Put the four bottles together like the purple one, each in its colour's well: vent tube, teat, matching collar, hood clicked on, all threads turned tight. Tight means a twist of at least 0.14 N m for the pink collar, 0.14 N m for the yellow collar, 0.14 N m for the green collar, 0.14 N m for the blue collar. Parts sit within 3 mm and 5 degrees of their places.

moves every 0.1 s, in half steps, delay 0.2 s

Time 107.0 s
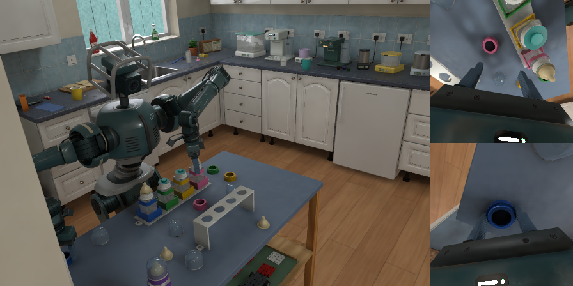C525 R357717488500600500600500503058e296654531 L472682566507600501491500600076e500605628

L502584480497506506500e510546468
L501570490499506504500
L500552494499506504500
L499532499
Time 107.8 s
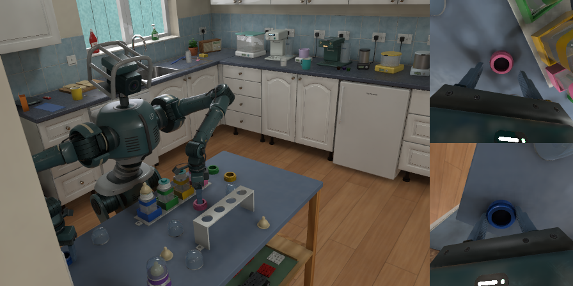C525 R357717488500600499600500503058e296654531 L472707559500600500498500600076e502618619

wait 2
L499528499
L499554499
L499548499
L500526500500500500478
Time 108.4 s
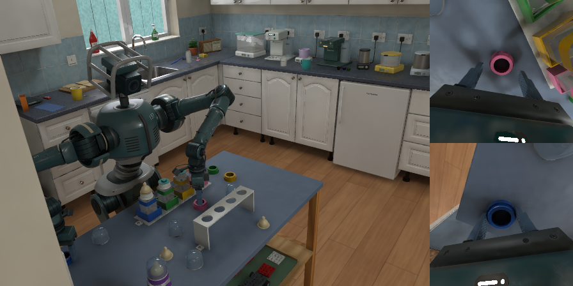C525 R357717488501600499600499503058e296654531 L472711559500600500498500600076e503621617

L500512500
L500506500
L500504500
hold
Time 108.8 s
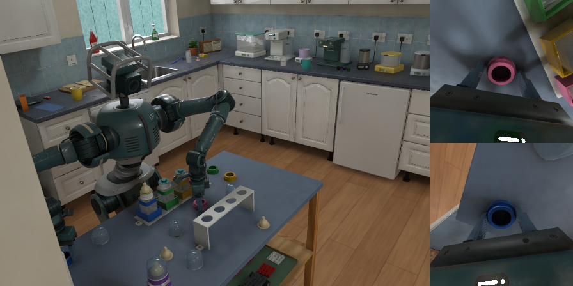C525 R357717488501600499600500503058e296654531 L472717559500600500498500600067e503624616

hold
L499502499500500500496
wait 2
R500490500 L500488500e497488503
R503474500 L500470500e498478509
R518456500 L500442503e498466520
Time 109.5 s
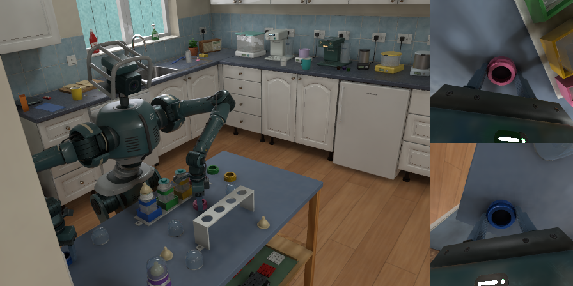C525 R357717488500600500600500503058e296654531 L472717559500600500498500600057e503623616

R538444505 L499420510e499458531
R562442512 L498406520e499450543
R580446521 L497400530e498448550
R587452532 L495404544e499450561
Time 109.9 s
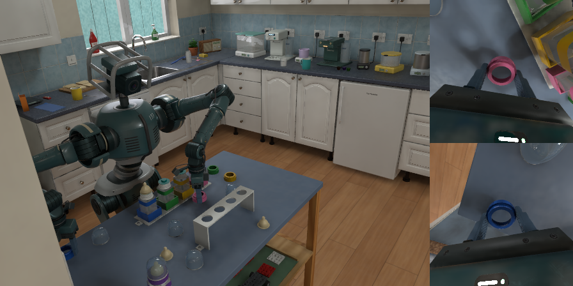C525 R362707488501600499600499503058e299653525 L472703560501600500498500600057e502614623

R587456541500500500500 L493412558e499456572
R585458547 L492424574
R582458552 L492434584
R578458557 L492444590
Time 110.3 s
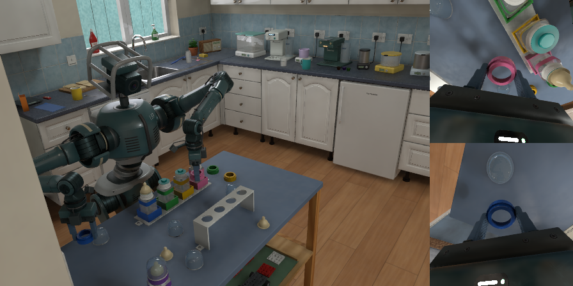C525 R381696496500600499600500503058e311648510 L471682571501600500498500600057e502604639

R574458561 L490454591
R571458564 L492468584
R569458567500500500500e586454459 L494484570
R565458572e589446467 L495506550
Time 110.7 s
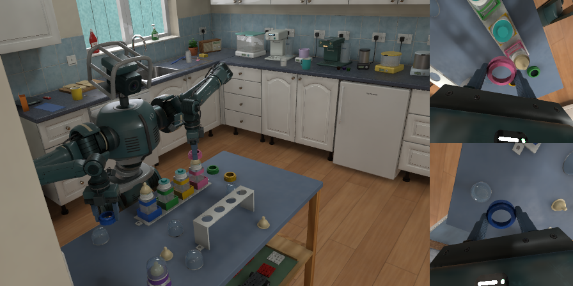C525 R397688507501600499600499503058e323642501 L469671588501600500498500600057e503602654

R559460575 L499524528
R555460577 L501524511
R551460581 L499516501
R541466580e587450503 L500508500
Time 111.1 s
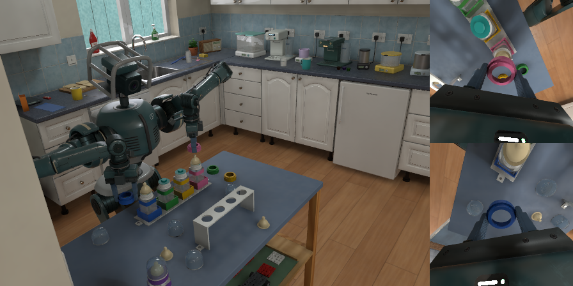C525 R412677525500600498600500503058e348628493 L468672600501600500498500600057e503605665

R529476575e573454509
R519492560e556468510
R509508541
R502514521
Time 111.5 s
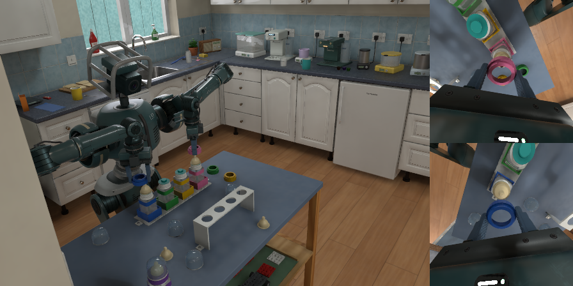C525 R421671542501600498600499503058e365618494 L468673600501600500498500600057e504605665

R500514506
hold
hold
hold
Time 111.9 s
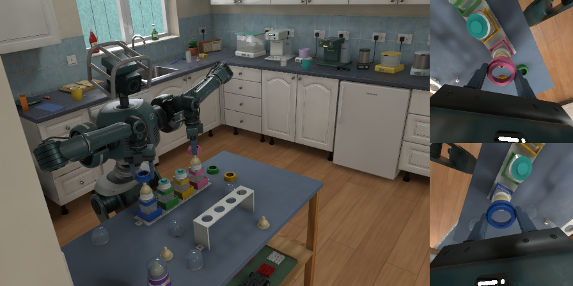C525 R421674546501600499600499503058e368619494 L468673600501600500498500600057e504605665

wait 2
R503526503495490512500 L500524497510490504500e502496474
R504548504488482522500 L503548494522480509500e507502450
R506552503487478526500 L505550494527478511500e511510443
R503540500491478525500 L503540497525478509500e510512450
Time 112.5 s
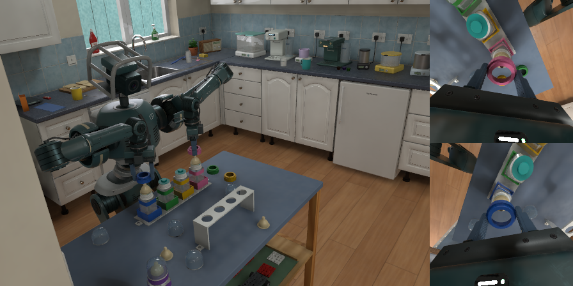C525 R422677546495600496600505508058e375619495 L468677600499600506493494600057e504605659

R500528500498472517500 L500528500514472502500e504504469
R499518499503468508500 L499518501506468497500e497496489
R496510499506466503500 L497510503503466494500
R494506497508466500500 L496504507500466492500
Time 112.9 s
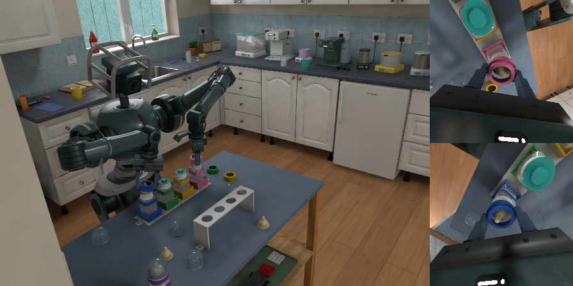C525 R422685546482598489595520524058e384621496 L469685599491598520477479595057e506606652

R493506496511472491500 L496504507491470489500
R494506497513476482500 L496508507482476487500
R496508499514478478500 L497508503478478486500
R499508499514472478500 L499508501478480488500
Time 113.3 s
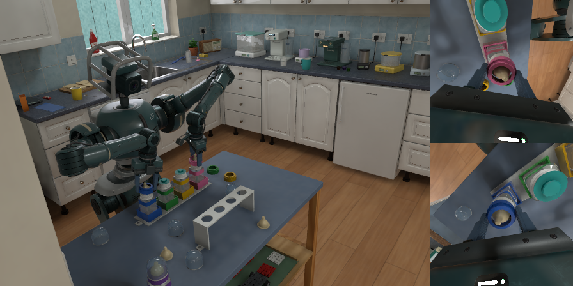C525 R421687545488599492586514550058e378625493 L468687600494599514450485586057e504604656

R501504499509442487500e463512493 L500506500485486492500
R501502501503412497500 L501504499496490496500
R501502501499400501500 L503502497500492500500
R503504500499398501500 L503502497500494500500
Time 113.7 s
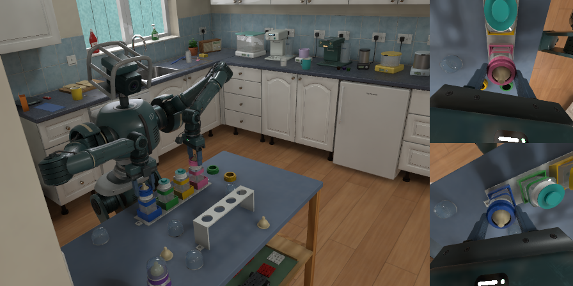C525 R421688545501600499563500578058e370629491 L468688601501600500439500579057e503602659

R501502501499398501500e506510497 L501504499500494500500
R501502501499398501500 L500504500500494500500
R501502501499396501500e503506497 L500506500
R501504499500402500500 L500510500500502500500
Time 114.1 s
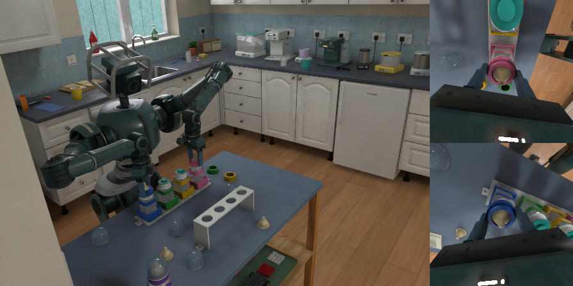C525 R421689545501600499500501600058e371632491 L468689600501600501435500576057e503602659

R500506500500440500500 L500508500500522500500
R500510500500484500500 L500506500500546500500
R501508499500520500500 L501506499500574500500e508514500
R500506500500546500500 L501506499500596500500
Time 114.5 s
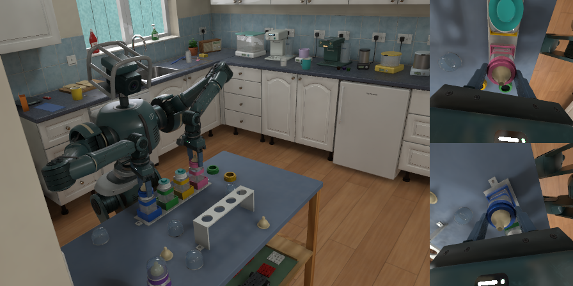C525 R421690546501600499440502580058e371634490 L468690600501600501439500580057e503603659

R500506500500574500500e500494500 L500506500500604500500
R500506500500594500500 L500506500500606500500
R499506499500602500500e499490501 L500506500500606500500e510520501
R497506500500604500500 L500506500501606499500
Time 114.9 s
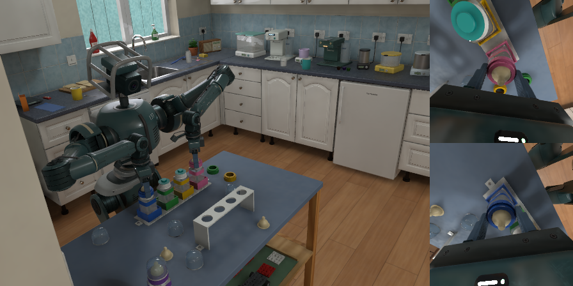C525 R422690546501600499476501597058e371633491 L468690600501600500510500600057e506608659

R499506501500606500500 L500506500501606499500
R499506501501606499500e499492501 L500508500503606500500e510520498
R500506500501606499500 L500506500503606500500e508514500
R500506500501604499500 L499506501501606499500
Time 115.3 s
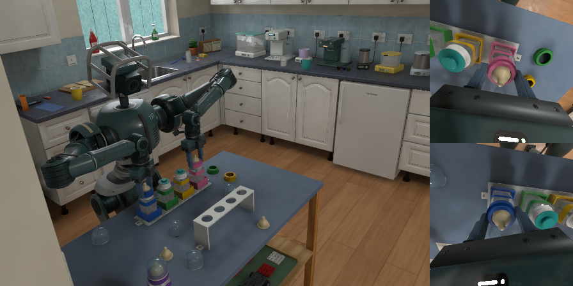C525 R421690545501600499543501590058e371631491 L468690600501600499572500570057e508611660

R500506500501604499500 L499508501501606499500
R500506500501606499500e499492501 L500508503503608500500e507518498
R501506501501606499500 L501508501503606500500e507514498
R501506501501606499500 L500508503501606499500e506516497
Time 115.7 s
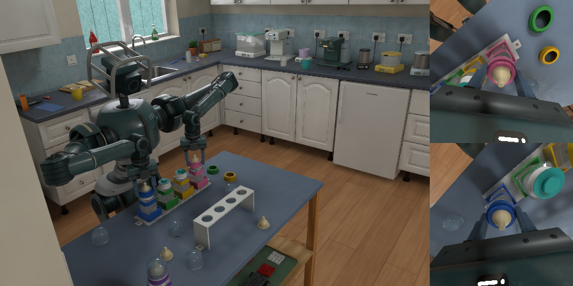C525 R421690545501600499597499524058e371629491 L468690600500600498599500487057e510616660

R500506500501604499500 L500508503501606499500e506516497
R500506500500606497500 L501508501501608499500e507516498
R500506500500606497500 L501508501501606499500e507516495
R500506500500606497500 L501508501501606499500e507516495
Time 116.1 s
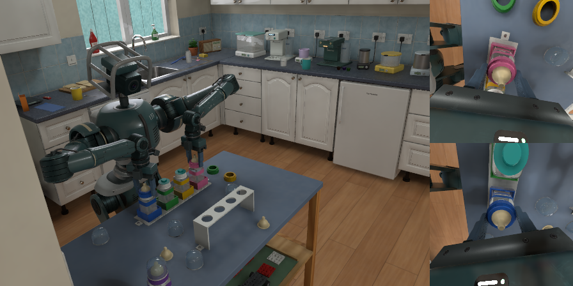C525 R421690545501600499586499449058e371626492 L467690600499600499560500420057e511619660

R501506499501606499500 L501508501501606499500e506516497
R501506499500606500500 L501508501500606500500e504516498
R500506500500606500500 L501508501500606500500e506516500
R500506500499606499500 L501508501500608500500e504514498
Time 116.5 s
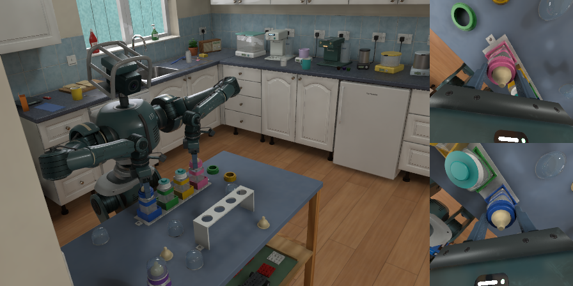C525 R421690546501600499534499406058e370625492 L467690600499600500494500400057e512621660

R500506500499604499500 L501508501501606499500e506516497
R501506499500606500500 L501508501501606499500e506516497
R501506499501606499500 L503508500501606501500e504514498
R500506500501606499500 L503508500503608500500e506514497
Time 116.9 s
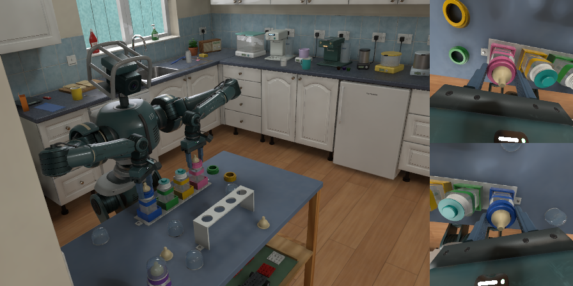C525 R421690546501600498457499410058e371622493 L468690600500600500424500435057e513624659

R500506500501604499500 L501508501501606499500e504514496
R501506499501604499500 L501508501501600499500e504512498
R500506500501606499500 L503508500501574499500e503508497
R499506499501602499500 L503508500501542499500
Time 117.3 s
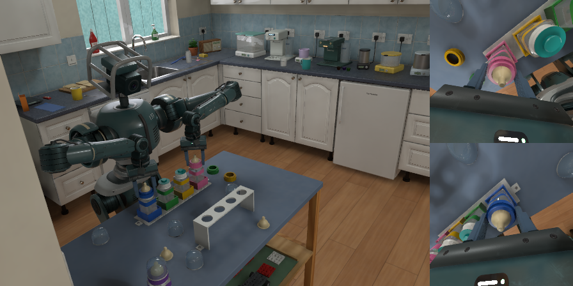C525 R421691546501600499403501476058e370619494 L468690600500600500402500518057e514627659

R500506500500574500500 L503508500501518499500
R501506499500542500500 L500508500501506499500
R500506497500520500500
hold
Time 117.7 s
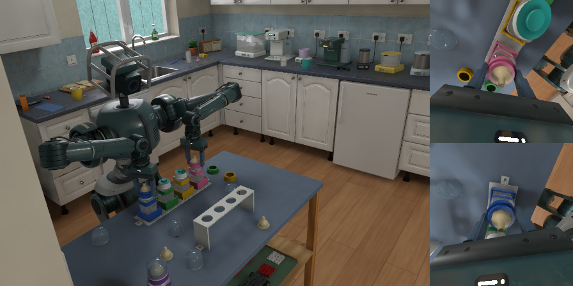C525 R421691546501600499406501534057e371618495 L468690600500600500410500544057e514627659

hold
R499506499500500500510 L501508501500500500510
hold
hold
